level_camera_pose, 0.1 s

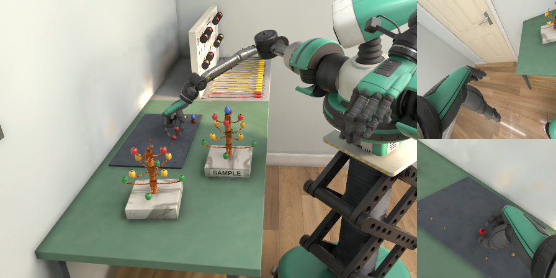R -176 682 1336, 0 97 -26, -100 0 -2, 16, tips 15 25 124, 15 69 126, 6 43 74, -10 40 66, -22 40 59. L 292 350 673, 0 100 0, 86 0 51, 96, tips 15 12 123, 21 -106 124, 4 -106 125, -13 -107 122, -28 -104 102. Base. Camera 1537, -3 47 88, 100 6 0
R456671584500597474400500498016t500500500i500500500m500500500r500500500l500500500 L573587418500600500586500551096t500500500i500500500m500500500r500500500l500500500 B500500500

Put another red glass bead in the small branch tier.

R456673583500597474400500498016t500499500i499499500
